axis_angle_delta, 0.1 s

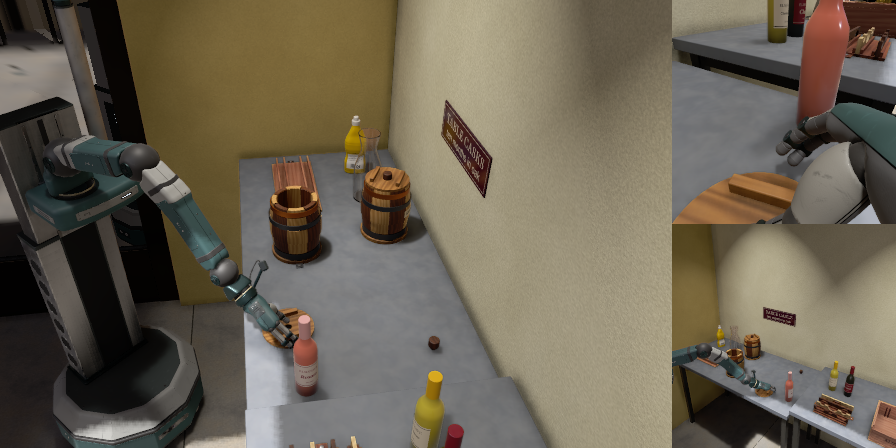R 805 129 44, 34 52 -78, 85 -53 2, 69, tips 15 5 124, 24 89 125, 7 89 125. Base. Camera 1565 -633 1169, -50 64 -58, 78 62 1

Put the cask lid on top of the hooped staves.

position: 0.1 -0.1 -1.7; rotation: 0.65 -0.47 0.60 0.2; gripper: 6.9; thumb: 0.0 0.0 0.0; index: 0.0 0.0 0.0; middle: 0.0 0.0 0.0
base: 0.0 0.0 0.0
